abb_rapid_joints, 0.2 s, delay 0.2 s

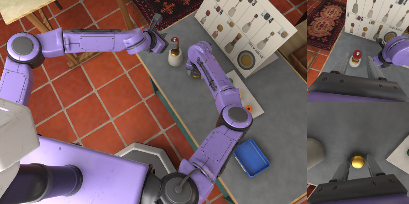R joints 66 30 92 62 -80 -84 -117, 590 -217 18, 0 0 -100, -9 -100 0, 54. L joints 98 12 67 82 55 42 41, 626 -82 219, 55 -41 -73, -60 -80 0, 54. Torso joints 756. Base. Camera 131 -242 1070, 25 17 -95, 25 -96 -11
T_ROB_R: MoveAbsJ [65.7,30.1,91.6,61.6,-79.8,-84.0,-117.1], vmax, fine, tool0;
T_ROB_R: g_MoveTo 53.5;
T_ROB_L: MoveAbsJ [97.7,12.3,67.1,82.1,54.7,42.3,41.2], vmax, fine, tool0;
T_ROB_L: g_MoveTo 53.6;
Set_torso [756.1];
Set_base [0.0,0.0,0.0];

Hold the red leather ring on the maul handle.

T_ROB_L: MoveAbsJ [93.8,8.9,66.8,75.5,54.2,39.3,40.8], vmax, fine, tool0;
Set_base [-0.1,0.0,0.0];
